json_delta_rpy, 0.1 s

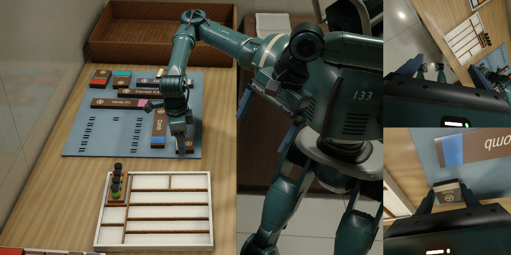R 261 -393 31, -7 8 -99, -77 -64 0, 62. L 419 -47 349, 24 -21 -95, -18 -97 17, 110. Base. Camera 1110 297 956, -62 -48 -62, -61 80 0

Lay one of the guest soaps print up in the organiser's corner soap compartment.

{"right": {"grip": 0.54}}
